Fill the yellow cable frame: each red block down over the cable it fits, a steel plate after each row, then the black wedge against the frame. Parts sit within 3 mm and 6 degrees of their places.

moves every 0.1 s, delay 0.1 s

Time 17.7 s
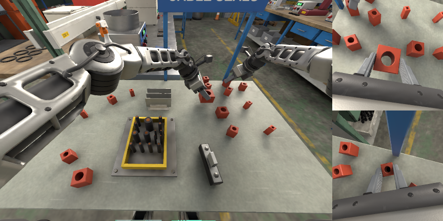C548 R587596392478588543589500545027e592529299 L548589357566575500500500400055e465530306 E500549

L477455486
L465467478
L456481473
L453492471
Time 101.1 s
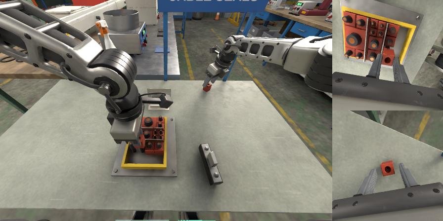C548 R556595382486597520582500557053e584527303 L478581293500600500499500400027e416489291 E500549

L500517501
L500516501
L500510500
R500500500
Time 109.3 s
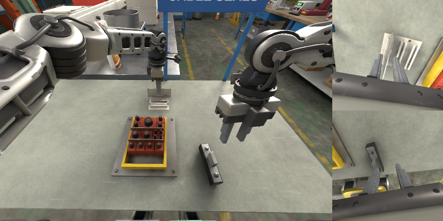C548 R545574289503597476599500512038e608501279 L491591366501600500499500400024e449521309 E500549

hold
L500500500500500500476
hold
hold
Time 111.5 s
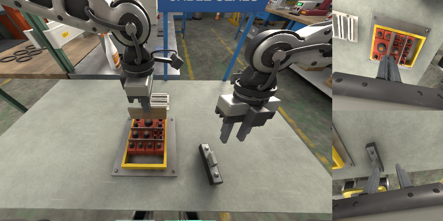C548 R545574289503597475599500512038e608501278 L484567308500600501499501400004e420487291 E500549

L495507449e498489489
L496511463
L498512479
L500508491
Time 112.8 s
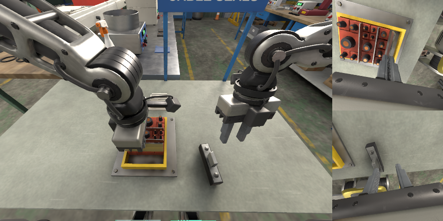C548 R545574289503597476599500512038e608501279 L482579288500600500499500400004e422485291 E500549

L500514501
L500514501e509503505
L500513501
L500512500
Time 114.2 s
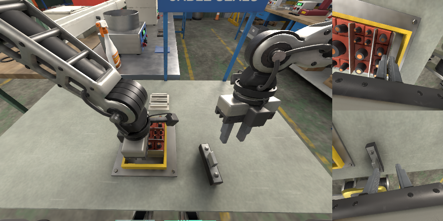C548 R545574289503597476599500512038e608501279 L482590288500600500499500400013e427489295 E500549

hold
hold
hold
hold
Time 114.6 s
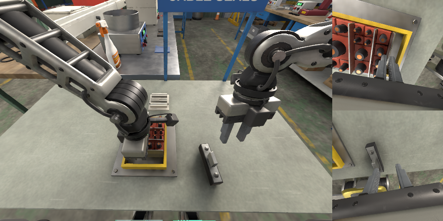C548 R545574289503597476599500512038e608501279 L482591288500600500499500400007e427489296 E500549

L500498500
R499500501 L500496500
L500491501
L500487501
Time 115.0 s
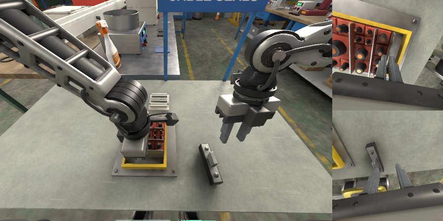C548 R544574289503597476599500512038e608501279 L482589288500600500499500400007e426488295 E500549

L500483500
R498501498 L499480502500500500540
R489507490 L497484512500500501540
R479513483 L495490526500500500540
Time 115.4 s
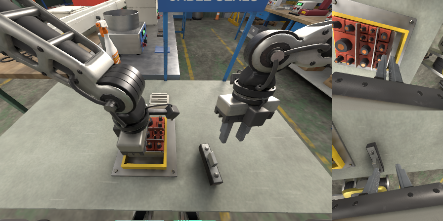C548 R544574289503597476599500512038e608501279 L482582289500600500499500400007e423486292 E500549

R477515482 L492493542499500500540e485508500
R481513486 L488494553500500500540e487511502
R490508492 L488494558500500500540e490513504
R497503497 L487494560500500500533e495514507
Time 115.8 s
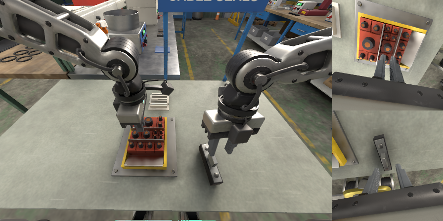C548 R535580282504597476599499512038e600500286 L479579305500600500499500400027e417489292 E500549

L488494559e500514509
L488494559e505513510
L488495556
L490495551
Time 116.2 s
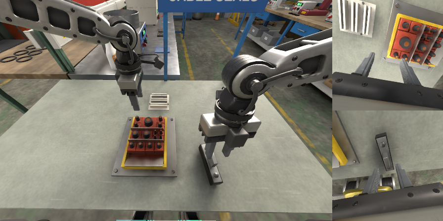C548 R534581281503597476599500512038e599500287 L473576335501600499499499400060e417497297 E500549

L493496538
L496497524
L498498512
hold
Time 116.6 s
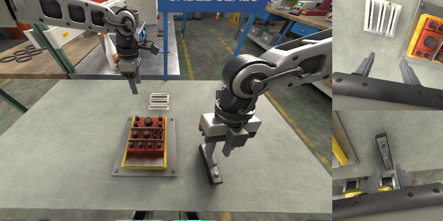C548 R534581281503597476599500512038e599500287 L470574349501600499499499400060e420501299 E500549

hold
hold
hold
R500508500
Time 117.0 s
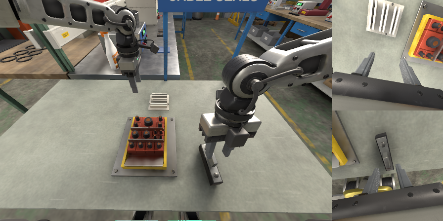C548 R535581281503597476599500512038e599500287 L470574350500600500499500400060e421501300 E500549

R500516500
R500518499
R500516499
R500511500
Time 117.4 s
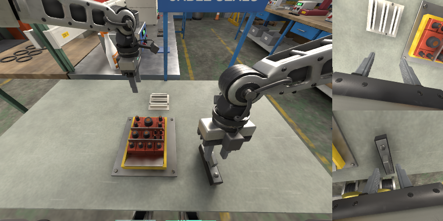C548 R534586281503597475599500512038e598503289 L470574350500600500499500400060e421501300 E500549

R500507500
hold
hold
R500500500500500500462
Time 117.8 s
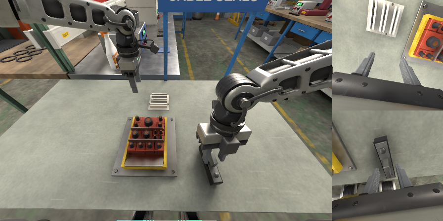C548 R534589281503597476599500512038e598505290 L470574350500600500499500400060e421501300 E500549

hold
hold
hold
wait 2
R500491500e501493496
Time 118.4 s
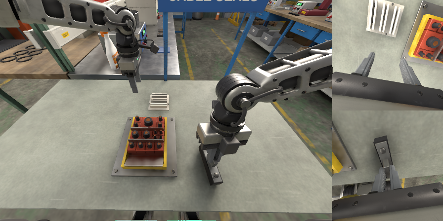C548 R534589281503597476599500512012e598505291 L470574350500600500499500400060e421501300 E500549

R500480500e503488492
R499467501e506484488
R497459501500499500500e504482487
R489459501500490500500e492481495
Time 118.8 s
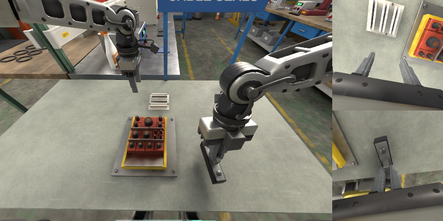C548 R534581281503597476599500512012e599501287 L470574350500600500499500400060e421501300 E500549

R480464501500481500500e478482506
R470472502500475500500e465485515
R463481502499472500500e455489520
R459490502499471500500e449494522
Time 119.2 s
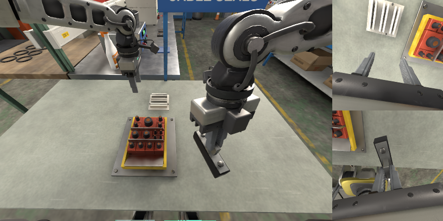C548 R526566282509597477593499536012e590493289 L470574350500600500499500400060e421501300 E500549

R457496502500471501500e448498520 L500500500
R457499503500471501500e448501516
R457500502500471501500
R457500502500471500500
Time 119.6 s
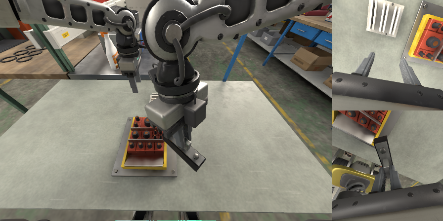C548 R508563283518597483568500573012e567492298 L470574350500600500499500400060e421501300 E500549

R458502503500472500500
R460505503500472501500
R465508502500472501500
R477509501500475500500
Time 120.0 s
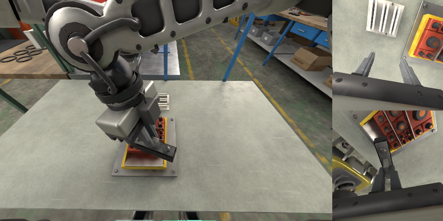C548 R489565284524597492530500595012e545495300 L470574350500600500499500400060e421501300 E500549

R488509501500480500500
R496505501500489501500
hold
hold
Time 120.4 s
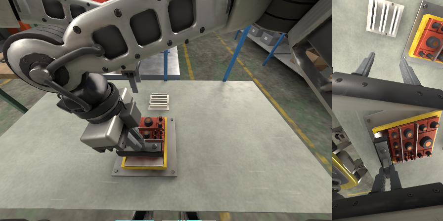C548 R482569284525597499501501600012e537499300 L470574350500600500499500400060e421501300 E500549

hold
R500499494
R501500488
R501503483
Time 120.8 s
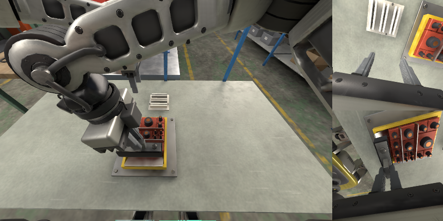C548 R482569283525597499501501600012e537499300 L470574350500600500499500400060e421501300 E500549

R500506480
R499510481
R499513484
R500516490
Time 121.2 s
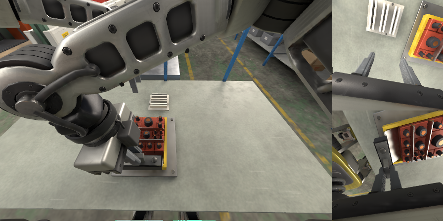C548 R482572275524597499501500600012e534499299 L470574350500600500499500400060e421501300 E500549

R500517495
R500516498
R500514499
R500510501
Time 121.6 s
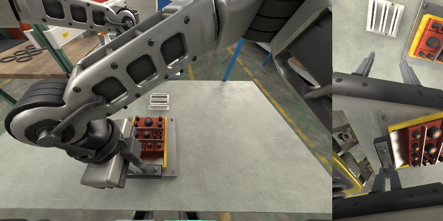C548 R482579272525597499501501600012e531502300 L470574350500600500499500400060e421501300 E500549

R500505502
R500499502
R500496503
R500494504
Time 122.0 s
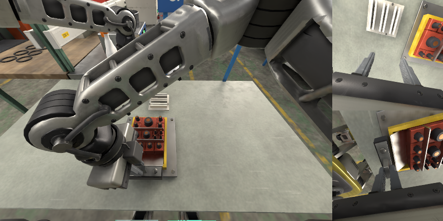C548 R482582273525597499501501600012e531504300 L470574350500600500499500400060e421501300 E500549

R500494504
R500494504501500500500
R500494504
R500493506
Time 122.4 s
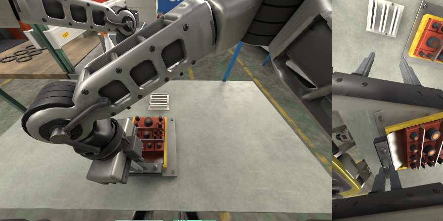C548 R482580275525597500501500600012e532502300 L470574350500600500499500400060e421501300 E500549

R500492508
R500493509
R500495510
R500497511e503496499
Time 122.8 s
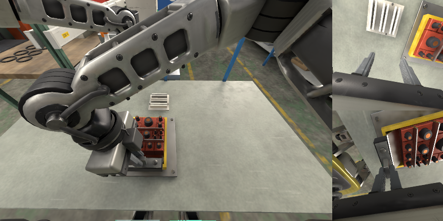C548 R482577278525597499501501600012e534502301 L470574350500600500499500400060e421501300 E500549

R500499511
R500500510
R500501509
R500502507
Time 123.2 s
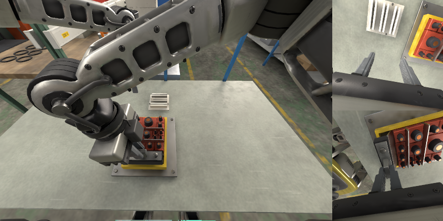C548 R482577282525597500501500600012e535501301 L470574350500600500499500400060e421501300 E500549

R500502505
hold
hold
hold
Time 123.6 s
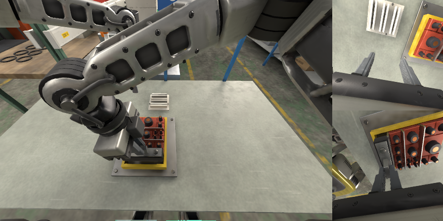C548 R482578284525597500501500600012e536502301 L470574350500600500499500400060e421501300 E500549

R500501500
R500504499
R500510499
R500514500
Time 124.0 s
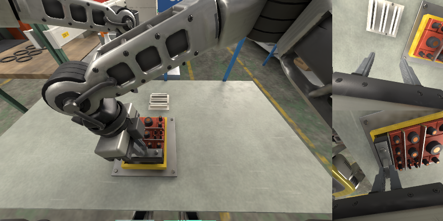C548 R483579284525597500501500600012e535502301 L470574350500600500499500400060e421501300 E500549

R500514500
R500511500
R500507500
R500504501
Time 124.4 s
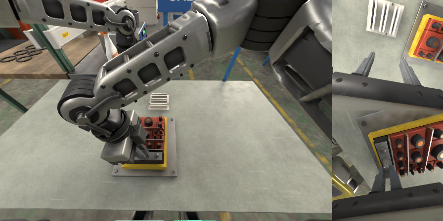C548 R483585284525597500501500600012e534505302 L470574350500600500499500400060e421501300 E500549

R500502502
hold
R500499500
R500499498
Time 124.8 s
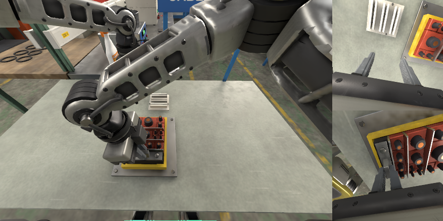C548 R483587285525597500501500600012e534506302 L470574350500600500499500400060e421501300 E500549

R500500498
hold
R500500500
hold
